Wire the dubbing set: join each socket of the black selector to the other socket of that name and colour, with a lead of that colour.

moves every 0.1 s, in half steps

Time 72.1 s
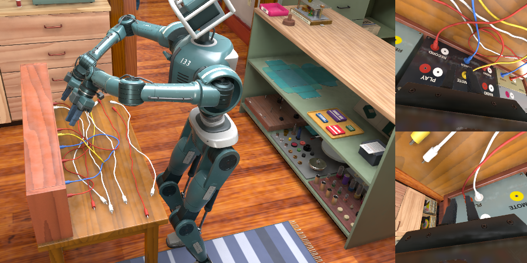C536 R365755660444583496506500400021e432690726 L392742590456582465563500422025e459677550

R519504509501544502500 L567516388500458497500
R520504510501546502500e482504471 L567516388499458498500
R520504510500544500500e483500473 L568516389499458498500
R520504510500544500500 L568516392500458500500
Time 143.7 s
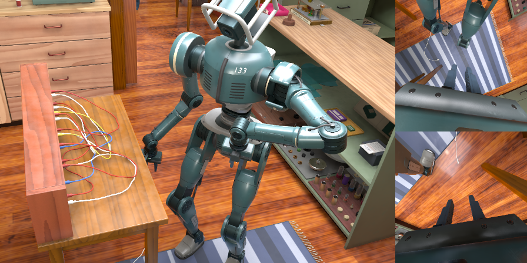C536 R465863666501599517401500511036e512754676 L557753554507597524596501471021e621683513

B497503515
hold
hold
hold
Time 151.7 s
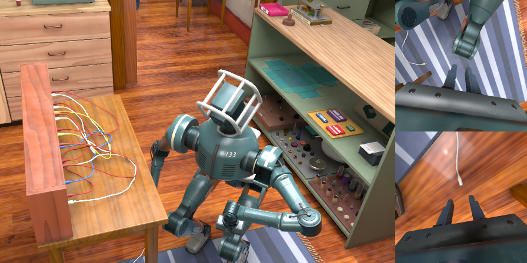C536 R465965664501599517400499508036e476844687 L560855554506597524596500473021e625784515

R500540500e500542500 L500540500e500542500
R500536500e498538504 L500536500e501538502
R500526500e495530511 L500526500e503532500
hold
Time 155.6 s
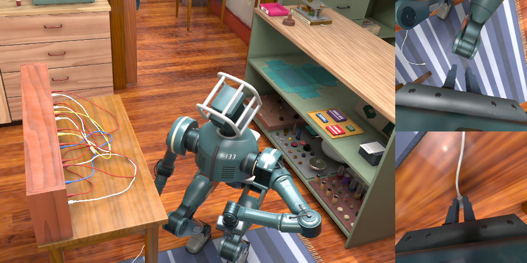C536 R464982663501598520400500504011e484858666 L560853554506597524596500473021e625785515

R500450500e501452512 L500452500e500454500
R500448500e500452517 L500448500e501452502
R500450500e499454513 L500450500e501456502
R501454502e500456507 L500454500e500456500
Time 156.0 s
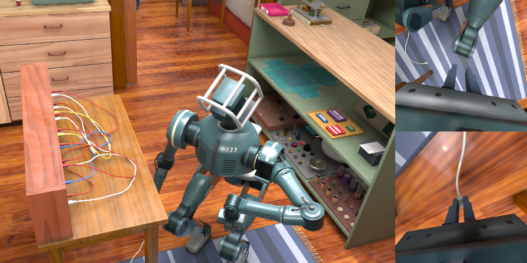C536 R464971663501598520400500504011e484848669 L560843554506597524596500473021e625775515

R500458500e500458500 L500458500e500458500
R499462498e501460494 L500462500e500460500
R499460498e499460496 L500460500e500460500
R502458499e500458500 L500458500e500458500
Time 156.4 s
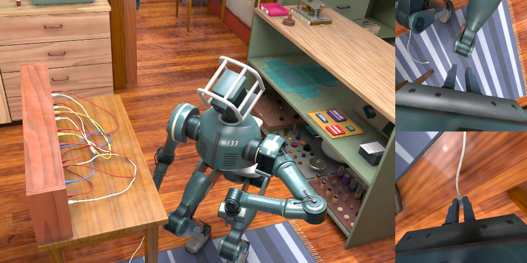C536 R464963663501598520400500504011e484840669 L560834554506597524596500473021e625767515

R501458502e500458500 L500458500e500458500
R500458500e500458500 L500458500e500458500
R499458498e499458498 L500458500e500458500
R500460500e500458497 L500460500e500458500
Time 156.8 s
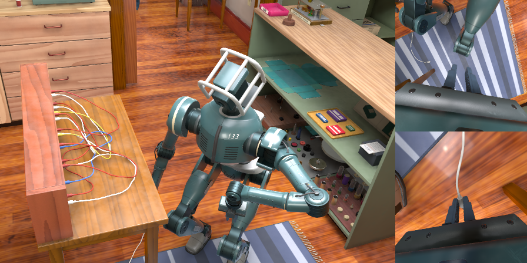C536 R464954663501598520400500504011e484831669 L560825554506597524596500473021e625758515

R500456500e501458502 L500458500e500458500
R500456500e501456502 L500456500e500456500
R498458501e499458498 L500458500e500456500
R500460500e499460496 L500460500e500458500
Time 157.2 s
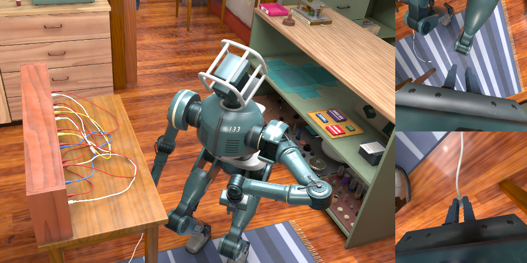C536 R464945663501598520400500504011e484822669 L560816554506597524596500473021e625749515

R502456499e500456503 L499456498e500458500
R500456500e500456503 L500456500e500458500
R500458500e500458500 L500458500e500458500
R500460500e500458497 L500460500e500458500
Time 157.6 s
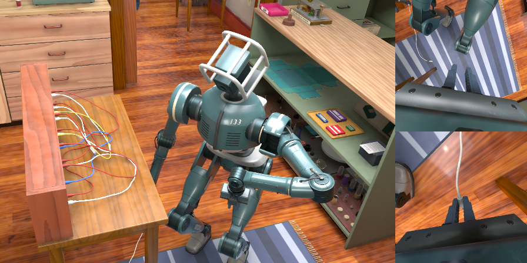C536 R464936663501598520400500504011e484813669 L560807554506597524596500473021e625740515

R500460500e500458497 L500460500e500458500
R500460500e500458497 L500460500e500458500
R500456500e501456502 L500456500e500458500
R500456500e500456500 L500456500e500458500
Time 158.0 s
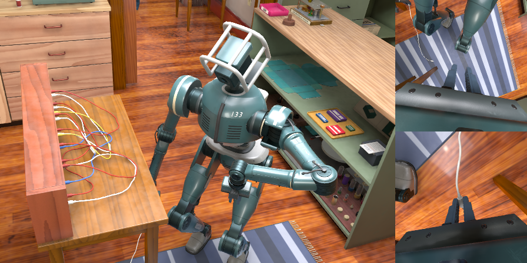C536 R464927663501598520400500504011e484804669 L560798554506597524596500473021e625731515

R501456502e500456500 L500456500e500456500
R500456500e500456500 L500456500e500456500
R500456500e501456502 L500456500e500456500
R500458500e500458497 L500460500e500458500
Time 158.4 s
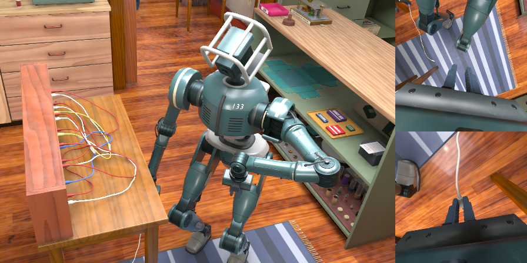C536 R464918663501598520400500504011e484795669 L560789554506597524596500473021e625722515

R500456500e500456500 L500458500e500456500
R500458500e499456498 L500456500e500456500
R500456500e498456501 L500456500e500456500
R499456498e500458500 L500456500e500456500
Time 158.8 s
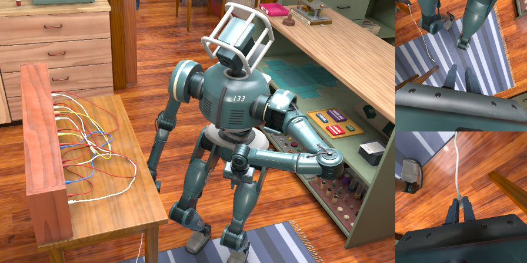C536 R464910663501598520400500504011e484786669 L560781554506597524596500473021e625713515

R498456501e502458499 L500458500e500456500
R501458502e500458497 L500458500e500458500
R500458500e499456498 L500458500e500458500
R500456500e498456501 L500456500e500456500
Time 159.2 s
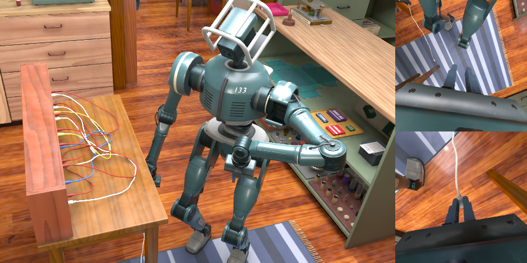C536 R464900663501598520400500504011e484776669 L560771554506597524596500473021e625704515

R500458500e499458496 L500458500e500458500
R500464500e501460484 L500464500e500460500
R499472498e499468478 L500472500e499464498
R500478500e498476487 L500478500e499474498
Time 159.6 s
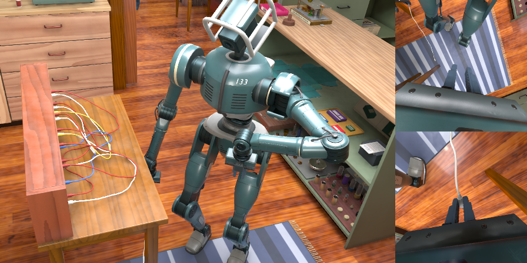C536 R464893663501598520400500504011e484768666 L560764554506597524596500473021e625695515

R502484499e500484497 L500484500e500484500
Re501492502 L500490500
hold
hold
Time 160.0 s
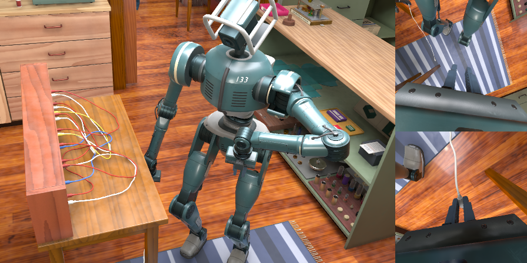C536 R464891663501598520400500504011e484766665 L560763554506597524596500473021e625693515

R498498501
hold
hold
hold
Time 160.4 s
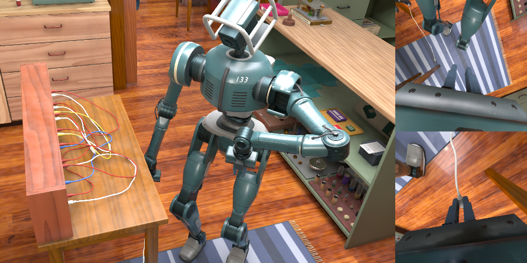C536 R464891663501598520400500504011e484766666 L560763554506597524596500473021e625693515

R500488500500496500500
R500474497500490500500
R503452493500480500500
R503432488500472500500e508464583
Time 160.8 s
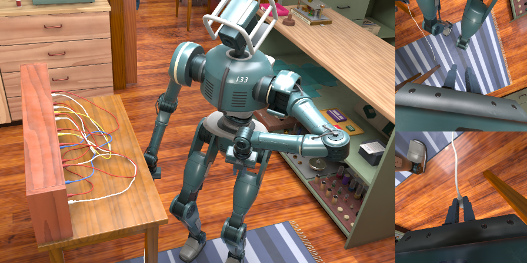C536 R464884662499598521400500494011e484763674 L560763554506597524596500473021e625693515

R502412482500464500500
R501398474501460502500
R504392468500456500500
R506392461502454499500
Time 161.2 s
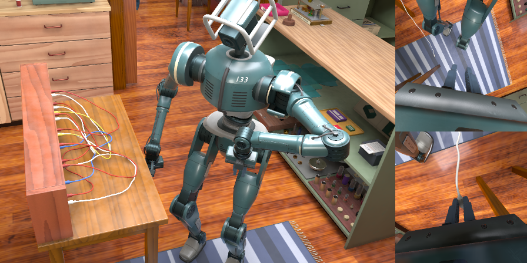C536 R465863657492598519406500465011e483753691 L560763554506597524596500473021e625693515

R508392453502452499500e460452536
R509394447501452502500e453456524
R507394445501452502500
R509392441502450499500
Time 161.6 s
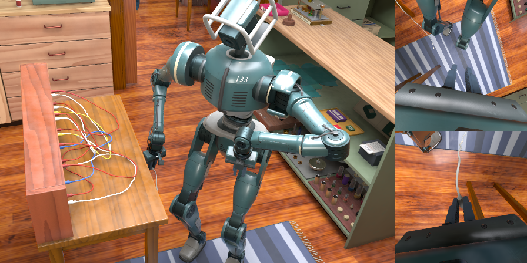C536 R466843647486598517421499438011e474743697 L560763554506597524596500473021e625693515

R510390436502450499500
R512390432503448500500e448482486
R511392423501446502500e447494471
R513392412500444500500e452508458
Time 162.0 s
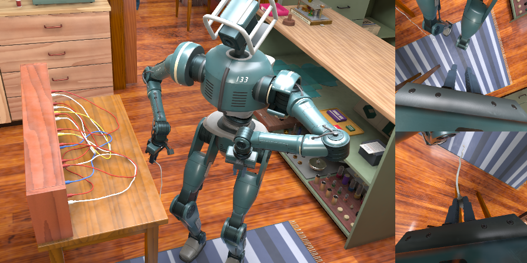C536 R469817631479597511453500412011e464739695 L560763554506597524596500473021e625693515

R517390401500444500500e453524438
R519388393501444502500e462542416
R520390387501444502500e475556397
R521394389501448502500
